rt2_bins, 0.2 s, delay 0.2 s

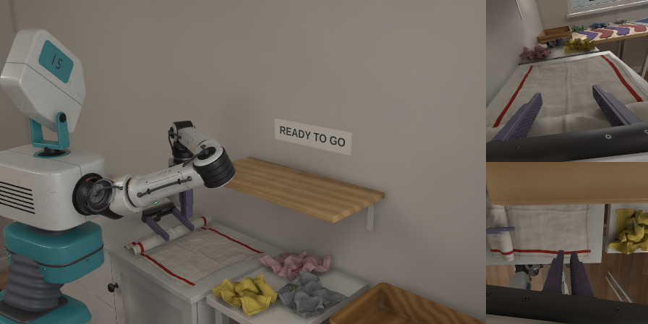R 320 -280 239, 0 -1 -100, -39 -92 0, 13. L 457 -130 85, -21 -92 -34, -97 23 -1, 100. Base. Camera -827 -1206 839, 81 51 -29, 53 -85 -1

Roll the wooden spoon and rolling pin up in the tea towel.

0 128 128 128 128 128 128 229 128 129 127 128 128 128 56 128 128 128
